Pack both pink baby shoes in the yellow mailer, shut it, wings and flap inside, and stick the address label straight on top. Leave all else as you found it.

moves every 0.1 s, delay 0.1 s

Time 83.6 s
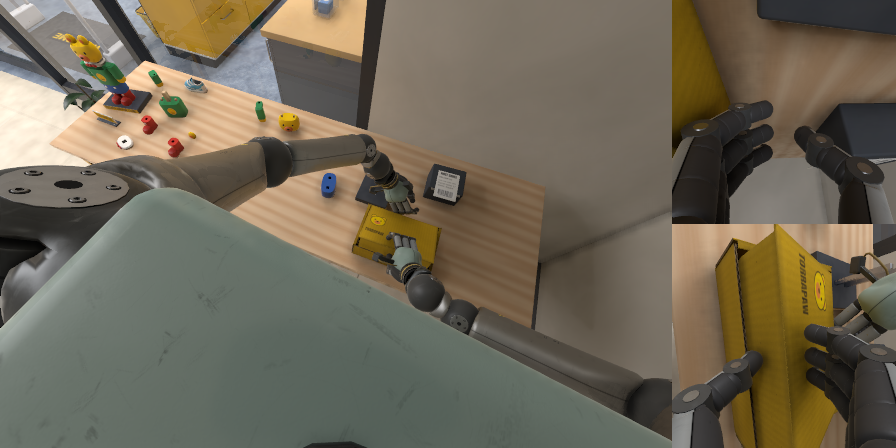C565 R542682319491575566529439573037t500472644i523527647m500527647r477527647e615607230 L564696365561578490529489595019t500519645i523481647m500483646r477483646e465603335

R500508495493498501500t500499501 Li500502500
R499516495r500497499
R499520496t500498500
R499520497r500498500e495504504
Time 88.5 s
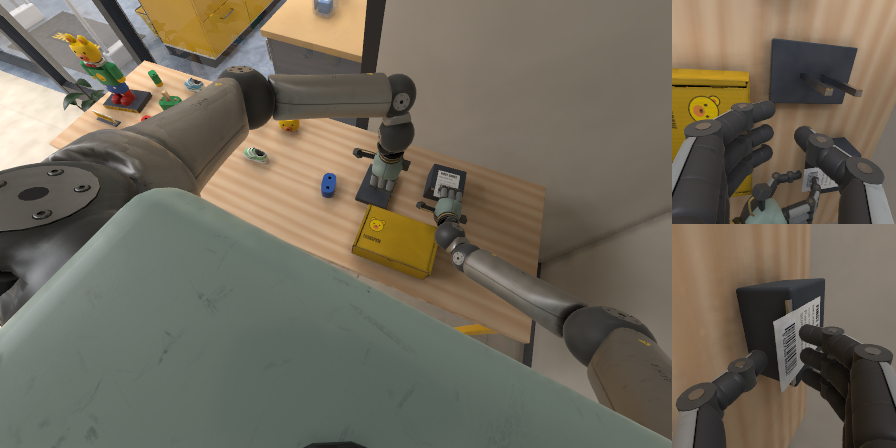C566 R592692369528550582516414548028t500476645i523522647m500522647r477522646e602608255 L537663368508598518536480591019t500519645i523483647m500483646r477483646e459580349

Rt500505500i500495500m500495500r500496500
Rt500505500i500495500m500495500r500496500
Rt500505500i500495500m500495500r500496500
Rt500505500i500495500m500495500r500495500
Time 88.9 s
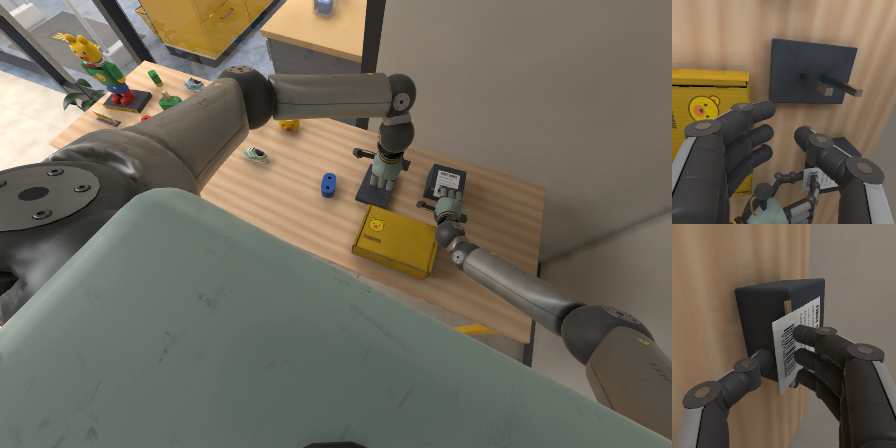C566 R593692369528550582516414548017t500481645i523516647m500516647r477518646e601608255 L537663368508598518536480591019t500519645i523483647m500483646r477483646e459580350

Rt500505500i500495500m500495500
Rt500505500i500495500m500494500r500495500
Rt500505500i500495500m500494500r500495500
Rt500505500i500495500m500494500r500495500
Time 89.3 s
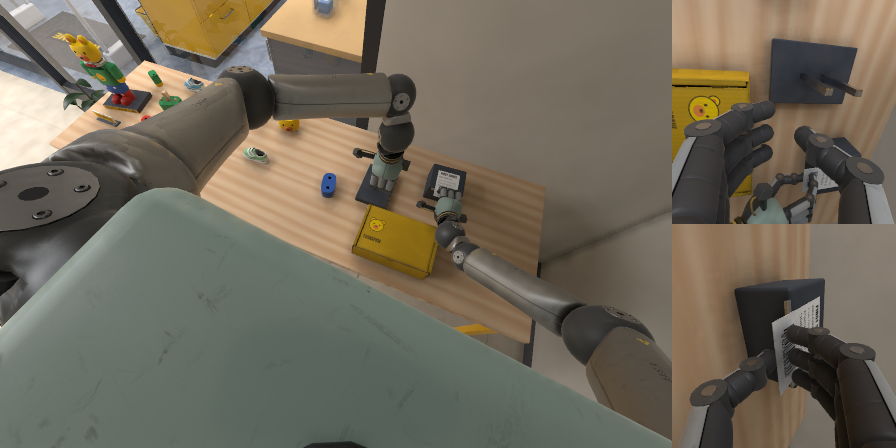C566 R593692369528550582516414548005t500487645i523510647m500510647r477512646e601608255 L536663368508598518536480591019t500519645i523483647m500483646r477483646e459580350

Rt500505500i500495500m500495500r500495500
Rt500500499i500499500m500499499r500495500
R500498500t500502499i500498499m500497499r500498500
R500493500t500506497i500496498m500495498r500499499e503496504
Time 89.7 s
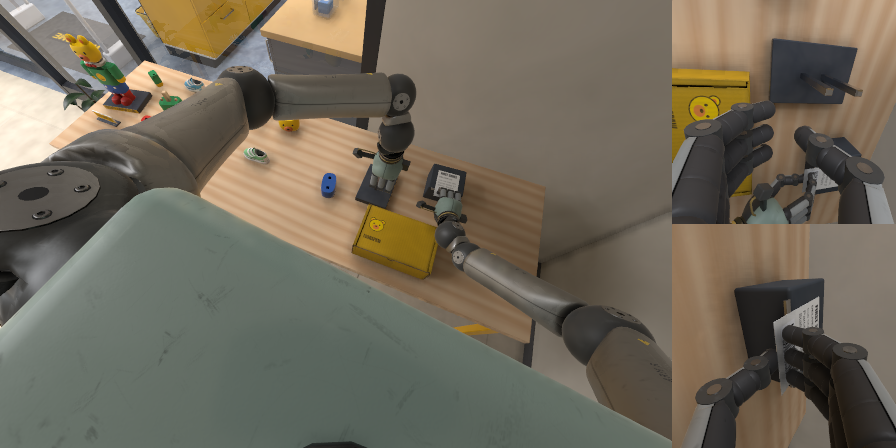C566 R593692370528550582516414548002t500488645i523508647m500508647r477507647e601608255 L537663368508598518536480591019t500519645i523483647m500483646r477483646e459580350

R500486501t500510496i500495498m500494498r500498499e507493503
R500483501t500512495i500494498m500493497r500496498e508493501
R500483501i500495498e508493500
R501481503i500496498m500492497e507493502
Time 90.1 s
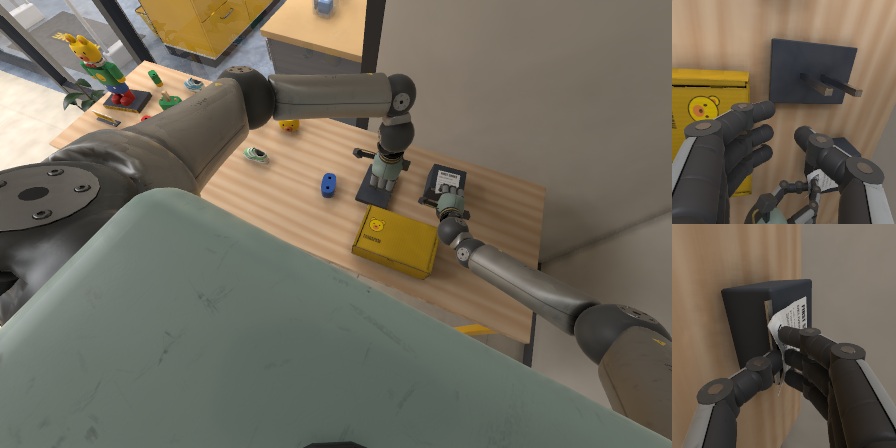C566 R593686370528551582516414548000t500493644i523503645m500507647r477504645e605605255 L536663368508598518536480591019t500519645i523483647m500483646r477483646e459580349

R502479505t500507497m500491497e507492502
R502478508m500491496e506492504
R503478508e506492503
R502472506e510489501
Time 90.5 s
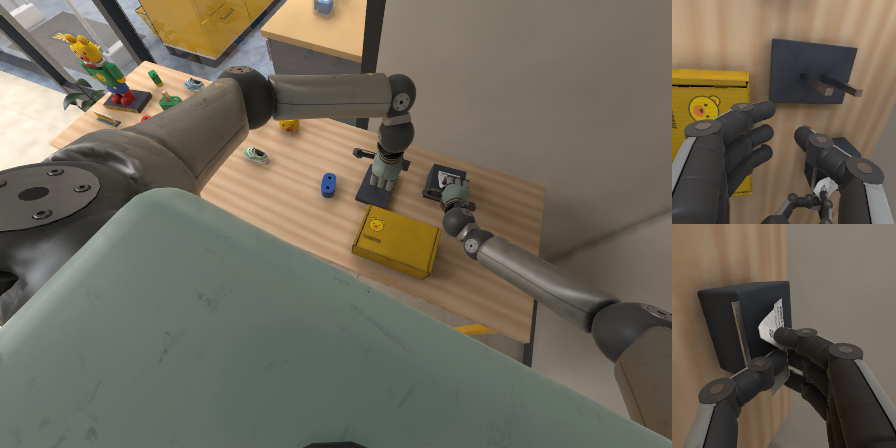C566 R594677374528551582516414548000t500494644i523501644m500507647r477503645e609601255 L536663368508598518536480591019t500519645i523483647m500483646r477483646e459580350

R498468500501500500500e512489498
R485478480502501499500m500490496e511495491
R470490462503501499500e506502489
R464497453504501498500e501506491
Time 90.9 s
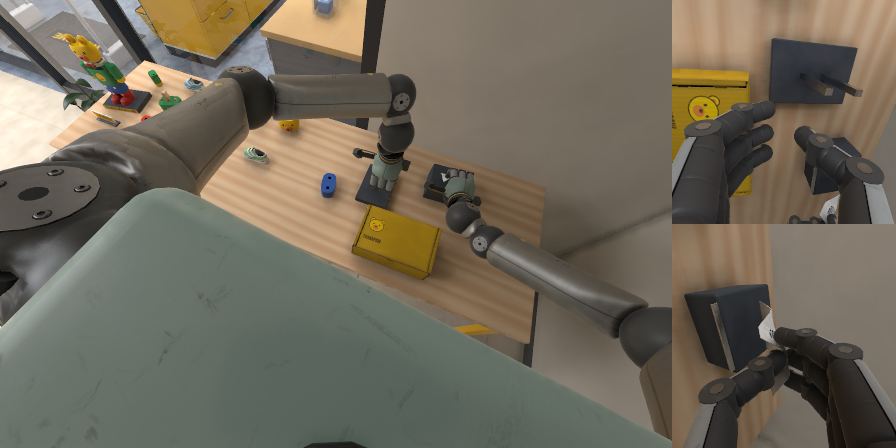C566 R590668369529549582516413546000t500494644i523501644m500507647r477503645e613598253 L536663368508598518536480591019t500519645i523483647m500483646r477483646e459579349

R463497452505502498500e495507498
R463497453505502498500e489510504
R462497453504502498500e482514509
R463498454504502498500e474526500
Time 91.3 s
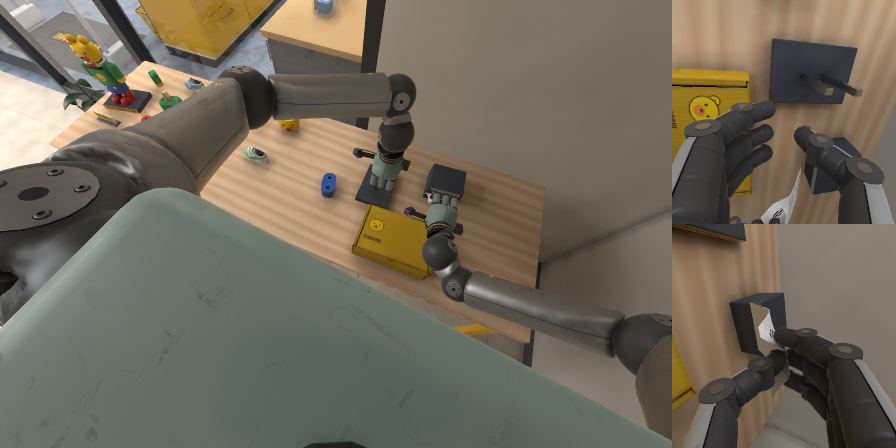C565 R572666346532543585515410540000t500494644i523501644m500507647r477503645e611602252 L536663368508598518536480591019t500519645i523483647m500483646r477483646e459579350

R463498454504501499500e467541479
R466497458504501499500e465550454
R471497462e463548440
R478498468502502498500e467535446
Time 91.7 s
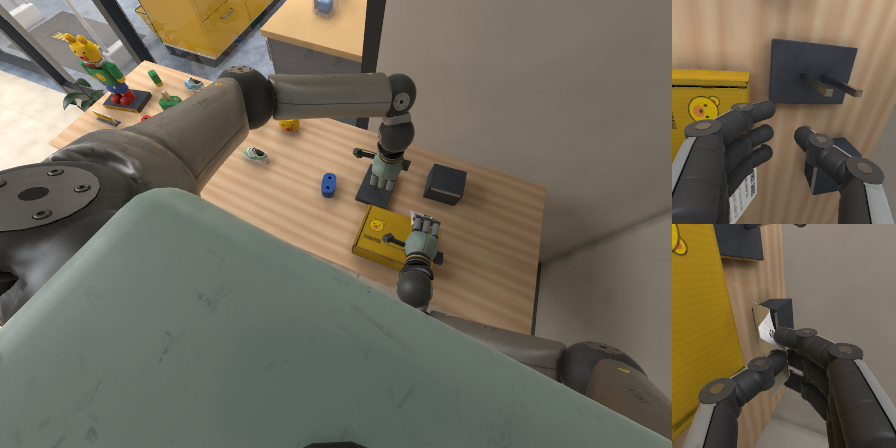C566 R560665330533540586515408537000t500494644i523501644m500507647r477503645e601616242 L537663368508598518536480591019t500519645i523483647m500483646r477483646e460579350

R489499481e480517470
R497499495e494505492
R500500501
hold
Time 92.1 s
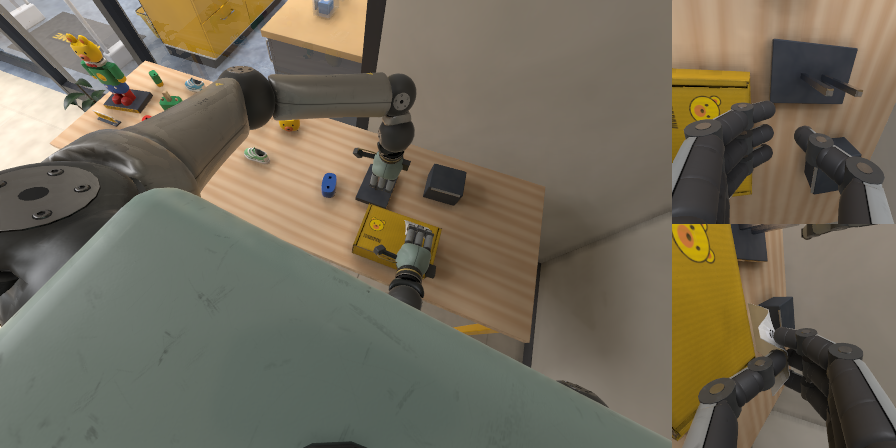C565 R556665324535538586514408535000t500494644i523501644m500507647r477503645e593625228 L537663369508598518536480591019t500519645i523483647m500483646r477483646e460579350

R499503500501500500500 L505500495
R499513501e494504491 L519506483e523493499
R500522502500499500500e490507483 L532513472e539490496
R500523499t500505498m500489495e489507482 L538515470e543498490
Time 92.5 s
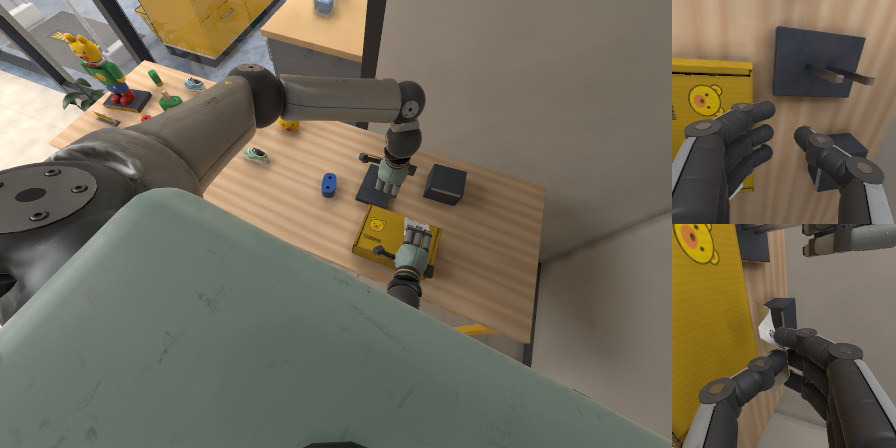C566 R556669325535537586514407535000t500494644i523501644m500507647r477503645e591626226 L543666364508598518536480591019t500519645i523483647m500483646r477483646e464579349

R499520495e488506484 L539515470
R497516493e488506484 L538515469
R496513492e489505485 L534516471501499500500
R496513492e489505486 L526520475
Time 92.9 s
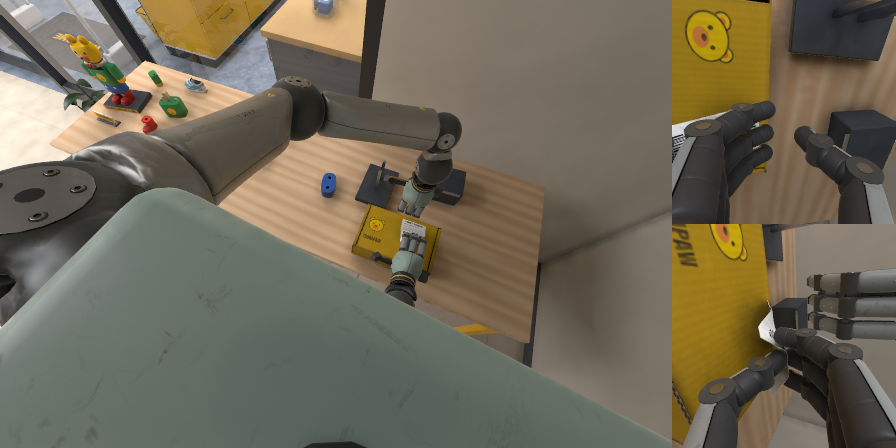C565 R554678323534538586514407535000t500493644i523501644m500507647r477503645e584630217 L561674350507598518536480591019t500519645i523483647m500483646r477483646e486581341

R497513492 L517522482
R497512493 L505524489
R496510494 L499524494
R497505497 L497521497
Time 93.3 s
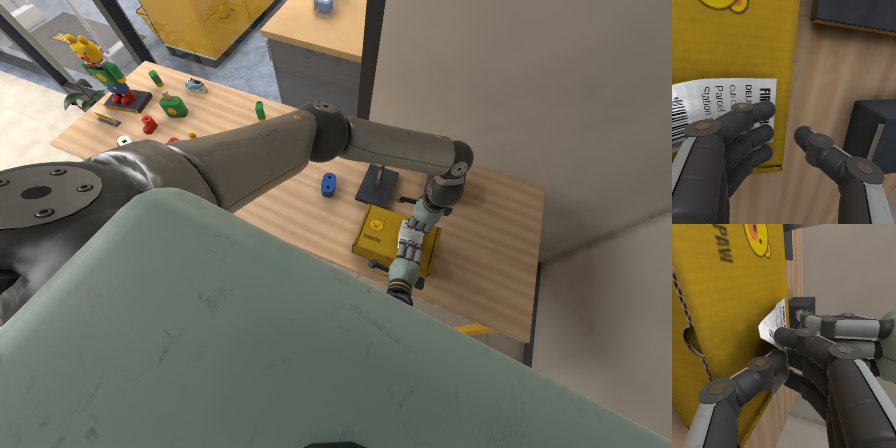C565 R553683321534538586514407535000t500493644i523501644m500507647r477503645e581630215 L565683345507598519535480591019t500519645i523483647m500483646r477483646e491585336

R498501499 L498514498e499511494
L499506499
Rt500507497i500499500 Li500498501m500499501r500499501
Lm500498502
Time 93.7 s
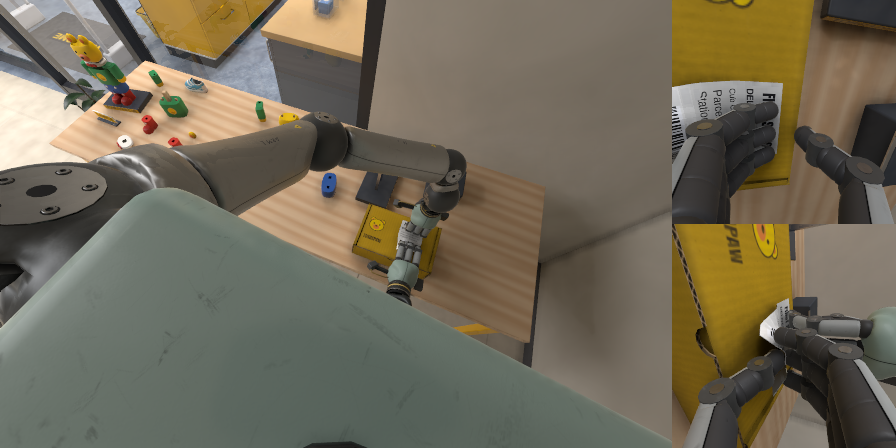C565 R554684320534538586514407535000t500492644i523501644m500506647r477503645e581631215 L566687344507598519536480591017t500519645i523486645m500485645r477485645e492589334

Li500496501m500497502r500497502
Rt500504498m500493497 Li500495502r500496503
R499498500t500501500m500498500 L498505500i500494502m500496503
R499497500t500499500i500501500m500501500r500501500 L498506500r500495503
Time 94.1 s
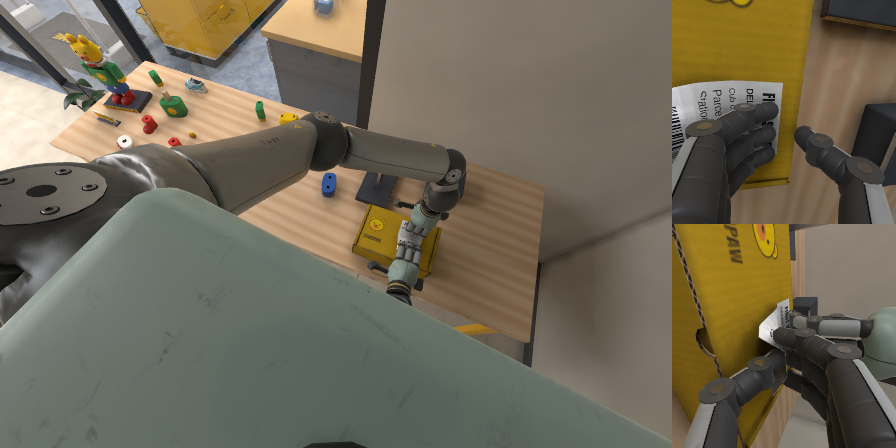C565 R554684320534538586514407535000t500493644i523500644m500506647r477503645e581631215 L566687344507598518536480591016t500519645i523486645m500485645r477485645e492589335

R499496499t500499500i500502500 Li500493502m500495503
Rt500499499m500501499r500502500 Lr500494503
R499497499t500499499i500502500m500502500r500502500 Lm500494503r500493503
R499496499t500497499i500504500m500504500r500504500 Li500493503m500494503
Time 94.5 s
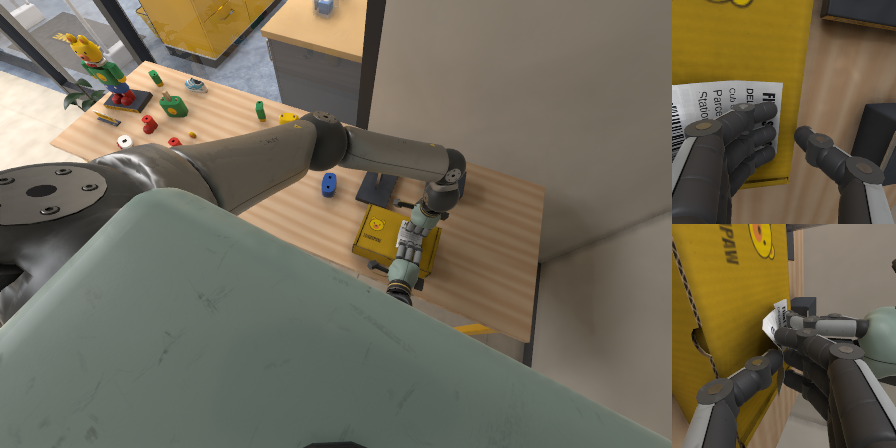C565 R554683321534538586514407535001t500489645i523502644m500508647r477505645e582631215 L566687344508598518536480591016t500519645i523485646m500485646r477485646e492589335

Rt500493499i500511501m500508500r500509501 Li500493503r500493503
R499497499t500489499i500515502m500511500r500513502 Li500493503m500493503r500492503
R499496499t500485499i500517502m500512500r500515502 Li500493503
Rt500484499i500515502m500512500r500513501 Li500492503m500493503r500492503
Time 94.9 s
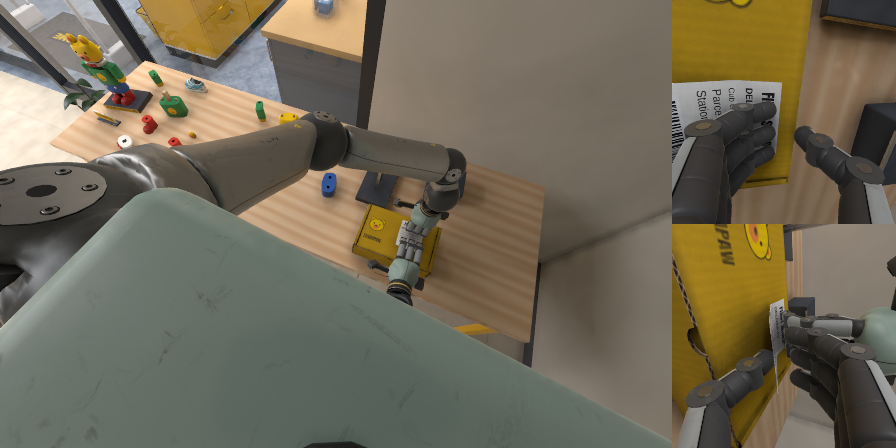C565 R554682321534538586514407535017t500480645i523512645m500515647r477514646e582631214 L566687344508598518536480591017t500519645i523484646m500485646r477485646e492589335

R500498499t500487498i500510501m500508500 Lr500491503
Rt500491498 Lm500492503
hold
Rt500499499r500501500
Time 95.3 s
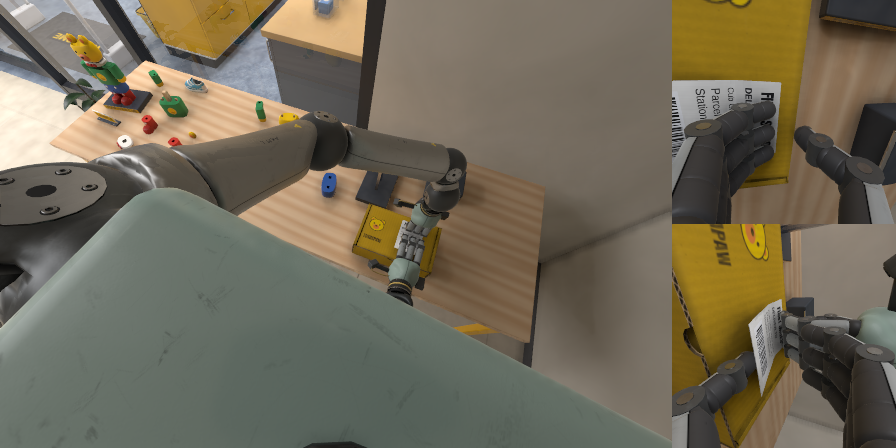C565 R554682321534537586514407535041t500466644i523524647m500525647r477524647e582630214 L566687344507598518536480591018t500519645i523483647m500484647r477484647e492588335

Rt500502500
Rt500503501 Lr500491502
Rt500505501 Li500492502m500492502
Rt500505501
Rt500505501
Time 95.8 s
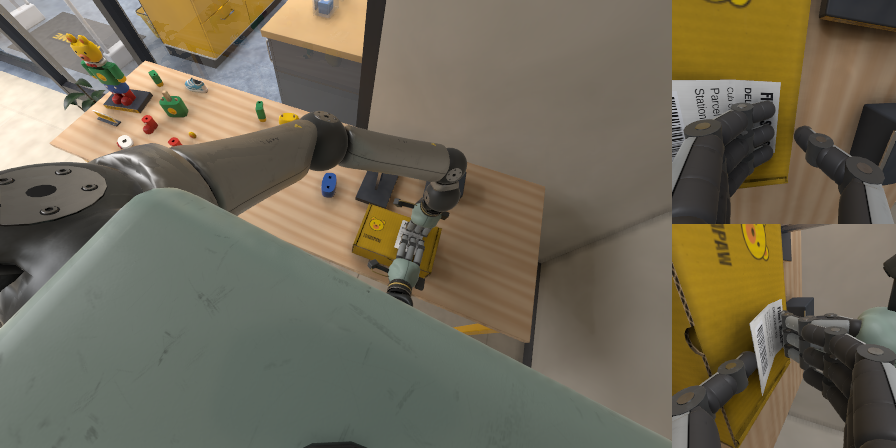C565 R554682320534538586514407535039t500469644i523525647m500525647r477525647e582630214 L566687345507598519535480591018t500519645i523483646m500483646r477483646e492588335

Rt500505501 Lr500491503
Rt500504500
Rt500503500
Rt500502500
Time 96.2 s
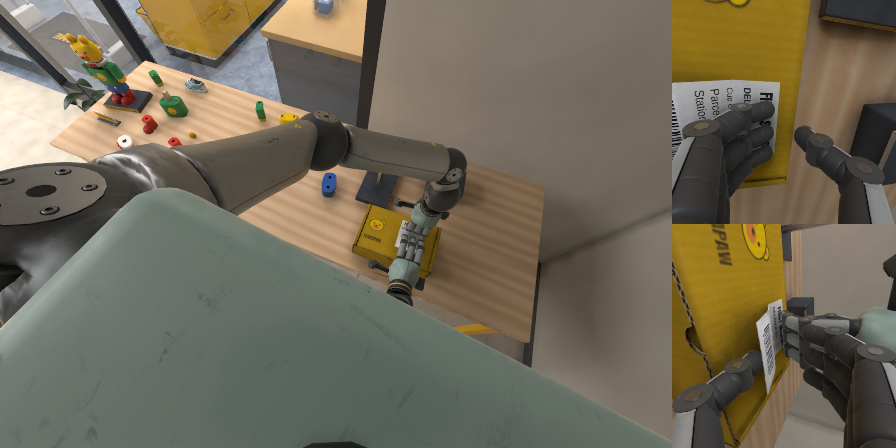C565 R554682320534538586514407535034t500473645i523525647m500525647r477525647e582630214 L566687345508598519535480591018t500519645i523483646m500483646r477483646e492588335

R498500496
R496500490 Li500493503
R493500484500499500500 Lm500493503
R490499477500497500500e498499478 Li500494503r500492503
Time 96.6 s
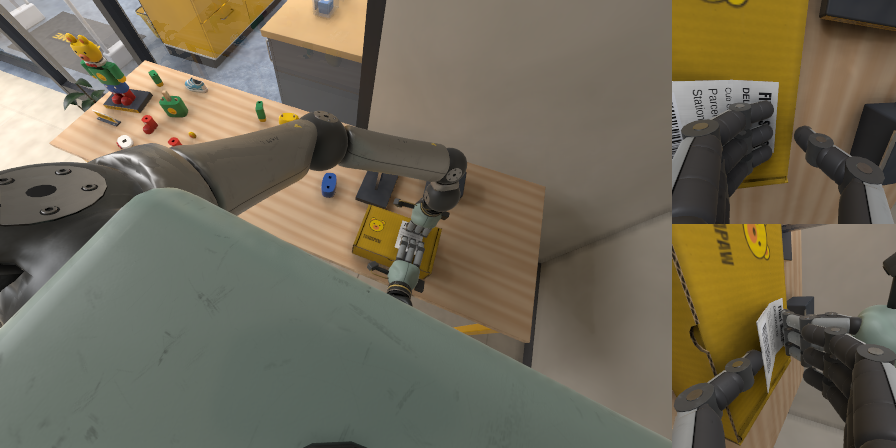C565 R553682317534537586513407535036t500471646i523525647m500525647r477525647e582630212 L566686344507598518536481591021t500519645i523480647m500480647r477481647e492588334

R488499472500493500500 L498509501501500500500i500497502
R486500470499491501500t500505498 Lm500498501r500497502
R491499480499494501500t500503498 Li500501501m500500501r500499501
Li500502501m500501501r500500501
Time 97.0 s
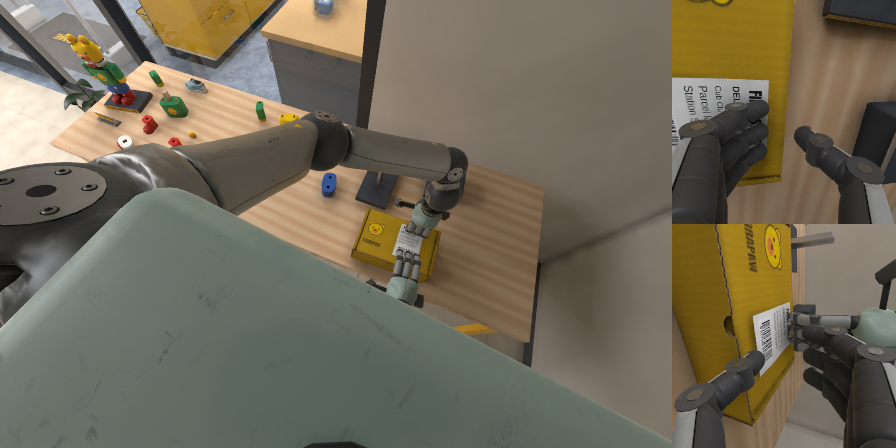C565 R549682309526537589510407536034t500474645i523525647m500525647r477525647e585629206 L566686344507598517536481591023t500519645i523478648m500478648r477478648e493588335

R500500502499499500500t500499500 Li500502500r500500501
Li500502500m500501500r500501501
Li500503500m500501500r500501501
Li500503500m500501500r500501501
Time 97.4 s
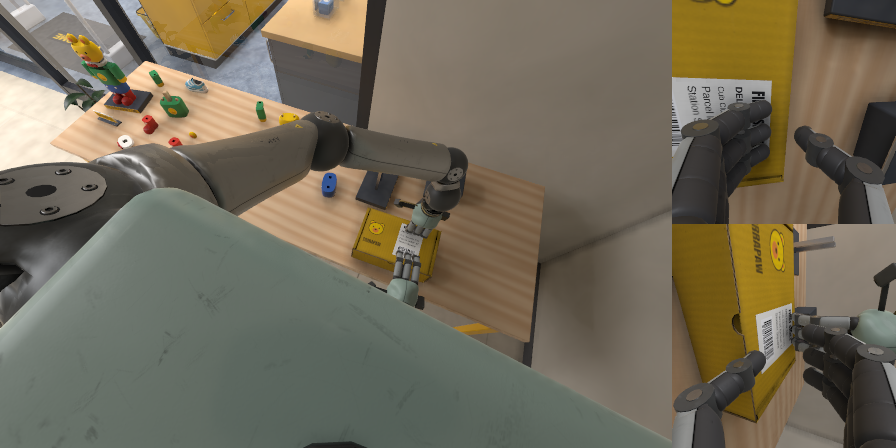C565 R549682309525538589510407536034t500474645i523525647m500525647r477525647e586628204 L566686344507598517536482591020t500519645i523481647m500482647r477481647e493588335

hold
R501500502 Lm500500501r500499501
R501500503
Lm500497501
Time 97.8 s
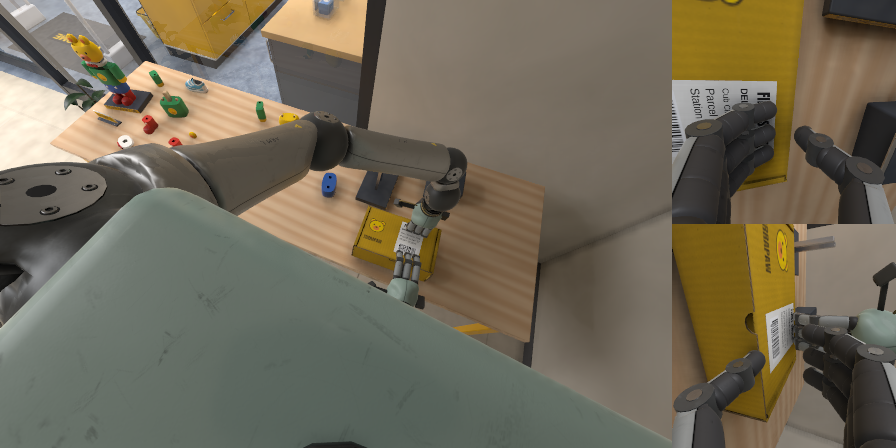C565 R549682309525538589510407536034t500473645i523525647m500525647r477525647e586628205 L566687344508598517536481591016t500519645i523485646m500485646r477485646e492588335

hold
Li500497502m500495502
Li500496502r500495503
Li500495502m500494502r500494503
R499503494500499500500t500503500i500496500m500496500r500496500 Li500494502m500493502
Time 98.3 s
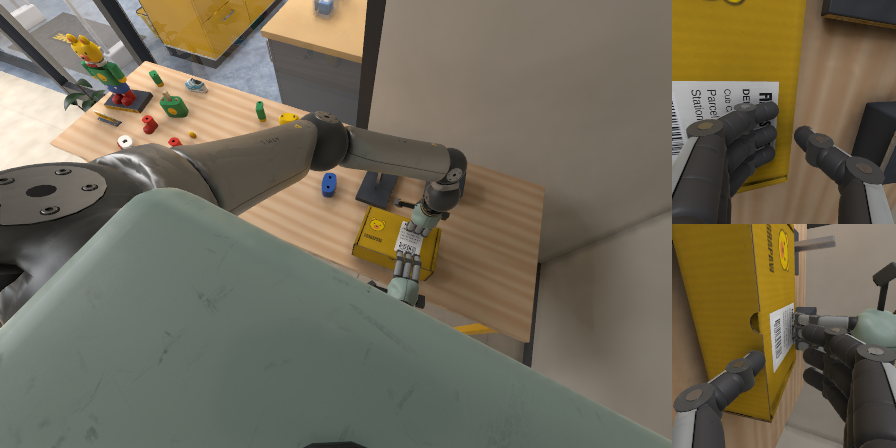C565 R549682309525538589510407536034t500473645i523525647m500525647r477525647e586628205 L566687344508598518536481591015t500519645i523486646m500486646r477486645e492589335

R496507484499496500500t500505500i500495500m500494500r500495500 L496508500m500493503r500493503
R495511478498494501500i500495500r500495500 L496508499i500494502m500493503
R495514478497494501500t500505500i500495500m500494500r500495500 L496508498i500495502m500493503r500494503
R497517486497495500500t500505500i500496500r500496500 L496508499i500496502r500495503
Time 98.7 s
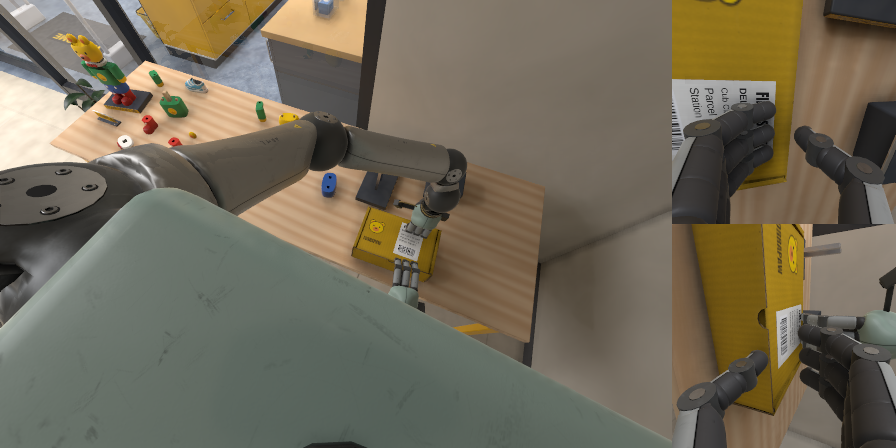C565 R548685302519540590508408539025t500477645i523520647m500520647r477520647e590626200 L566687343507598518536481591019t500519645i523482647m500482647r477482647e492589335

R499523495498496500500t500506498i500497499m500496499r500497499 L496507499
R500526500498496500500t500501500i500499500m500499500r500499500e502500507 L495507498
R500526502498496501500t500502499i500498499m500498499r500499499 L495507498m500495502
R500520501498497501500t500507498i500496499m500495499r500496499
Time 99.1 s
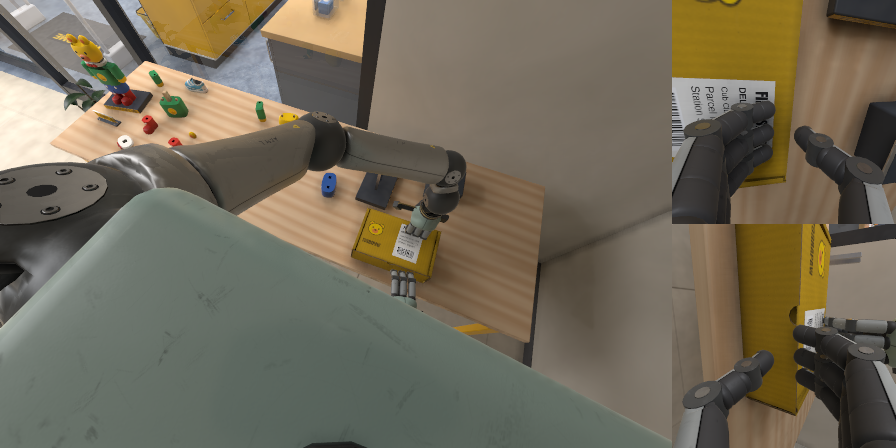C565 R547694299514542590506409542017t500482644i523517646m500517647r477517646e590626200 L565687342508598518536480591018t500519645i523483647m500483647r477483647e491589335

R500509500499498500500t500499500i500500501m500499500r500501500
Rt500504499i500498500m500498499r500498500
Rt500497502i500502501m500503501r500501501
Ri500501500 Lm500493502
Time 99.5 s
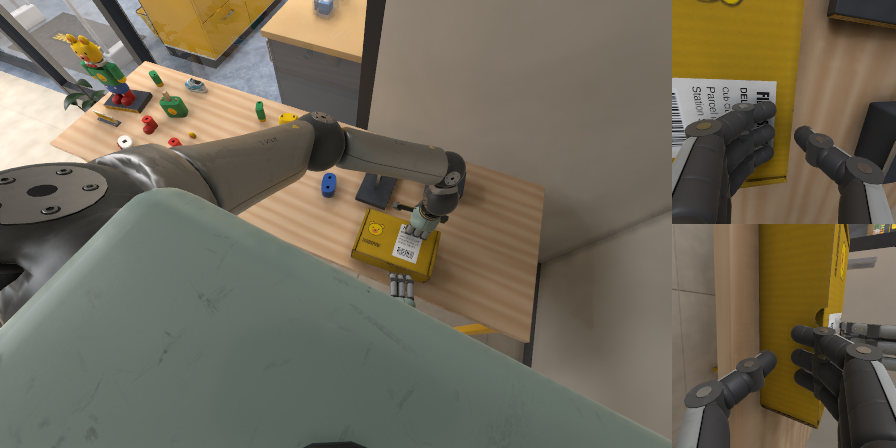C565 R547700300510544589505410543012t500484643i523515646m500514646r477516646e590626202 L565687342508598518536480591017t500519645i523484647m500484647r477484647e491589335

Li500494502r500493502
Rm500501500
R498499499 Lm500492502
hold
Li500493502
Lr500492503
